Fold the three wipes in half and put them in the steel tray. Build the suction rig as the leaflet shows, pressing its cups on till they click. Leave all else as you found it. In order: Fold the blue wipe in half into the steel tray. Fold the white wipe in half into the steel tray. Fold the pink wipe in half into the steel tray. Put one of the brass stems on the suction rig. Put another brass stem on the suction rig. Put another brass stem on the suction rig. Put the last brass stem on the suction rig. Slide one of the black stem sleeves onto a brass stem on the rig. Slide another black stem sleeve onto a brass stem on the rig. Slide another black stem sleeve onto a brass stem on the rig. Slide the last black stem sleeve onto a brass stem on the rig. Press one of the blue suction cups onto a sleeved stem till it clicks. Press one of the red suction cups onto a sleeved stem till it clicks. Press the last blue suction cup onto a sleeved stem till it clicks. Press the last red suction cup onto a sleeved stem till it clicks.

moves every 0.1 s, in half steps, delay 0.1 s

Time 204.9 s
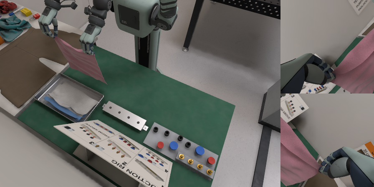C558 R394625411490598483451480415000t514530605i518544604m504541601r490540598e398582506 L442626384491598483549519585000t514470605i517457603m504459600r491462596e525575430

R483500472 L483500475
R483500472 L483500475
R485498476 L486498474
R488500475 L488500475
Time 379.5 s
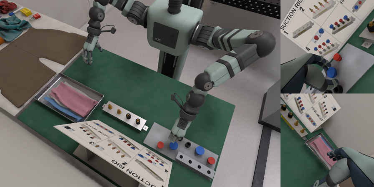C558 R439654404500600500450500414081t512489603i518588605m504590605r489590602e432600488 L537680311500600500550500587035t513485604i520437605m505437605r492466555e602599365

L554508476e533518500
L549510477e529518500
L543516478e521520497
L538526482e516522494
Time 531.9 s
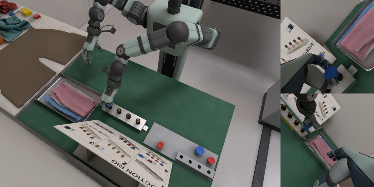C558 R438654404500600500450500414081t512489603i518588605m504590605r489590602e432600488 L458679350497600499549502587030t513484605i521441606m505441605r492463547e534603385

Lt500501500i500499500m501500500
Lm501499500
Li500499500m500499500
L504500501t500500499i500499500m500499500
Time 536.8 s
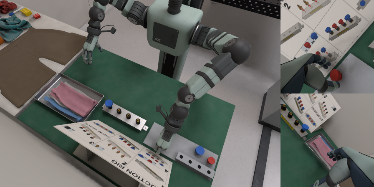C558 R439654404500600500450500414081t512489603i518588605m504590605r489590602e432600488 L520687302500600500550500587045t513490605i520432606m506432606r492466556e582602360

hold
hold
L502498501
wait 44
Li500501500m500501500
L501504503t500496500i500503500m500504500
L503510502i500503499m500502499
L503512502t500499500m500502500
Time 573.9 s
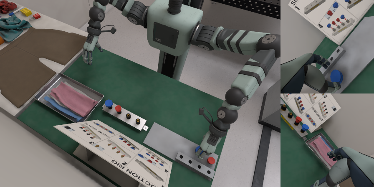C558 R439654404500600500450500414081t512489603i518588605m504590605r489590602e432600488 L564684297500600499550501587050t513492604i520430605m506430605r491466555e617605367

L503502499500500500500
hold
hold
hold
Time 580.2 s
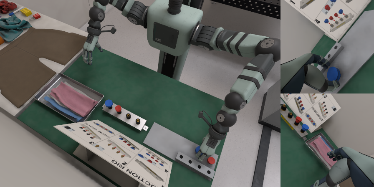C558 R439654404500600500450500414081t512489603i518588605m504590605r489590602e432600488 L564689296501600500550500587045t513489604i520431605m506431605r491466555e616607366

L501508503
L501506503
hold
hold
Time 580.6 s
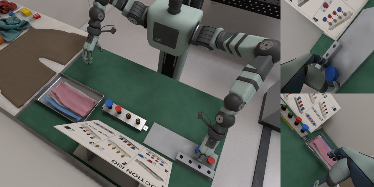C558 R439654404500600500450500414081t512489603i518588605m504590605r489590602e432600488 L564691296501600500550500587046t513490604i520431605m506431605r491466555e616608365

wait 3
Lt500498500i500501500m500502500
Lt500495500i500505500m500505500
Lm500505500
Lt500495500i500505500m500505500
Lt500496500i500505500m500505500
Lt500496500i500505500m500505500
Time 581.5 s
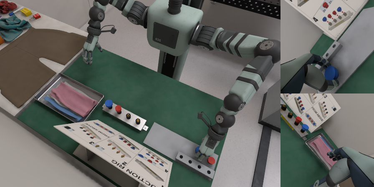C558 R439654404500600500450500414081t512489603i518588605m504590605r489590602e432600488 L564691296501600500550500587037t513486604i520436605m505436605r491466555e616608365

Lt500499500i500501500m500501500
Lt500493499i500502500m500503499r500500499
Lt501487498i500504499m500505498r501500497
Lt501486497i500505499m500506498
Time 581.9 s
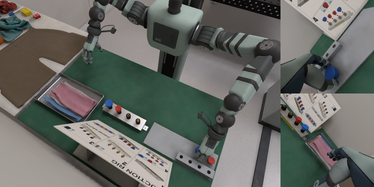C558 R439654404500600500450500414081t512489603i518588605m504590605r489590602e432600488 L564691296501600500550500587033t513484604i520439606m506438605r491466554e616608365

Lt501485497i499508498m499508498
Lm499509498r500500498
Lr500500498
Lr500500498
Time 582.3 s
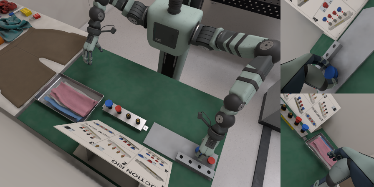C558 R439654404500600500450500414081t512489603i518588605m504590605r489590602e432600488 L564691296501600500550500587029t513482604i520440605m505440605r492466552e616608365

hold
Lm500506498r500500498
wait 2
Lt500488497r500499499
hold
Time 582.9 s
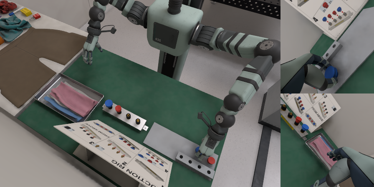C558 R439654404500600500450500414081t512489603i518588605m504590605r489590602e432600488 L564691296501600500550500587027t513481604i519441605m505441605r492466549e616608365

hold
hold
Lt500490498i500505499r499499499
hold
Lt500491498m500505498
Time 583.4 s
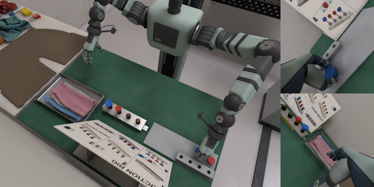C558 R439654404500600500450500414081t512489603i518588605m504590605r489590602e432600488 L564691296501600500550500587026t513480604i519441605m505441605r492465548e616608365

hold
Lt501492499i500504500m500504499
hold
hold
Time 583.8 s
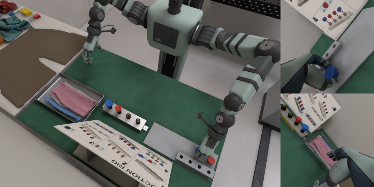C558 R439654404500600500450500414081t512489603i518588605m504590605r489590602e432600488 L564691296501600500550500587026t512480604i520442605m505441605r491464547e616608365

Lt500493499i499503499m500504499
Lt500496499i499502499m500502499
Lt500497499i500501499r500500501
Lt500498500m500501500r500500502
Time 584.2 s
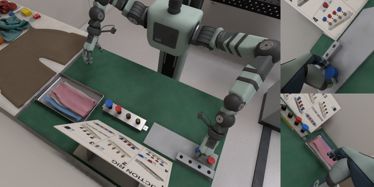C558 R439654404500600500450500414081t512489603i518588605m504590605r489590602e432600488 L564691296501600500550500587027t512481604i519441605m505441605r491464547e616608365

Lt501495499m500502500
L502492501t501490498i500504500m500504499
L502478501t501487497i499505499m500506498r500500499
L496462507t501488497
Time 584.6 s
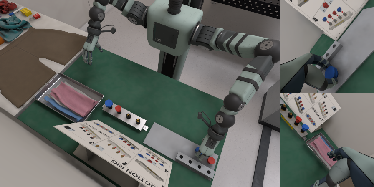C558 R439654404500600500450500414081t512489603i518588605m504590605r489590602e432600488 L564691296501600500550500587028t513481604i520441605m505441605r491464549e616608365

L485448516i499507499m500507498
L472450525t501490498i499506499
L463464528r500499499
L456478526t501491499m500505499
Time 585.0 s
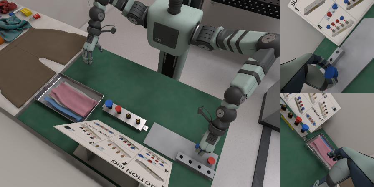C558 R439654404500600500450500414081t512489603i518588605m504590605r489590602e432600488 L561682299500600500550500587026t513480604i520442605m505441605r491464548e616603368

L452486526t501492499i500504499m500504499
L448488528t501493499i500503499m500503499
L444488528t501495499i500502500r500501501
L441490528499500502500t500496499i500501500m500502499r500501502e464490493
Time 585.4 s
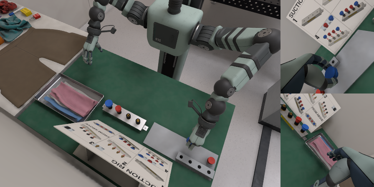C558 R439654404500600500450500414081t512489603i518588605m504590605r489590602e432600488 L551678304501600500550500587027t513481604i520442605m506442605r491463547e610598368

L437490530t500497500m500501500r500501503
L437490530t500498500r501501503
L434492531t500497500
L434494531r500501502
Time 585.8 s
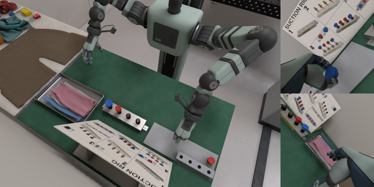C558 R439654404500600500450500414081t512489603i518588605m504590605r489590602e432600488 L537676310500600500550500587028t513482605i520441605m506441605r491465550e601595367

L434494531i500501500
L433494533t500497500r500501502
L433496533501500503500
L434496531t500498500r500500502
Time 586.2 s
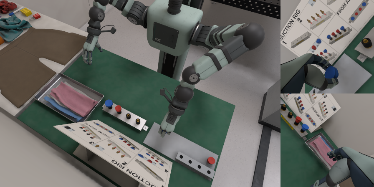C558 R439654404500600500450500414081t512489603i518588605m504590605r489590602e432600488 L523675317500600500550500587029t513483605i520441606m506441606r491466552e588592368

L437496530t500498499
L439498532m500501500
L440500533i500501500r500500501e445506504
L444502530t501496499e447508504
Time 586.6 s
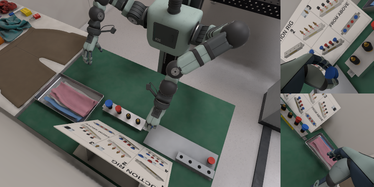C558 R438654404500600500450500414081t512489603i518588605m504590605r489590602e432600488 L508675323500600500550500587030t513483605i520441606m506441606r491466553e576591369

L452504526t501491499i499503499m500504499r500500499e451508506
L461506523t501489498i499504499m500505498r500500498e458508506
L474504519i499505499e469506504
L483500511t501491498r500500498e480506501
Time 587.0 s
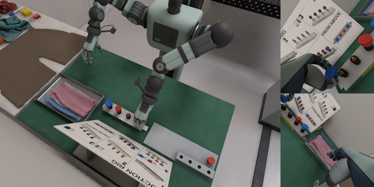C558 R438654404500600500450500414081t512489603i518588605m504590605r489590602e432600488 L497676329500600500550500587029t513482604i520441605m506441606r491466553e566592370

L494500506r500500498
Lt501489498m499506498r500500498
Lt501486497i499507498m499507498r500500498
Lt501484497r500499498
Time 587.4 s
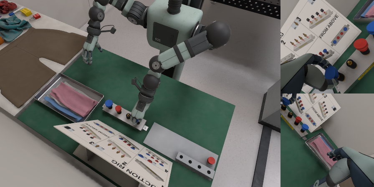C558 R438654404500600500450500414081t512489603i518588605m504590605r489590602e432600488 L494676330500600500550500587031t513484604i520440606m506440606r491466551e564593371

Lm500508498r500499498
Lt501483496i499508498r500499498
L506498499
Lr500499499
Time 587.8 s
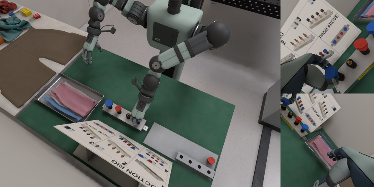C558 R438654404500600500450500414081t512489603i518588605m504590605r489590602e432600488 L494676330500600500550500587031t513483605i520440605m505440606r491465548e564593371

Lm500509497r500499499
L503500499
hold
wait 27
L503498502498500499500
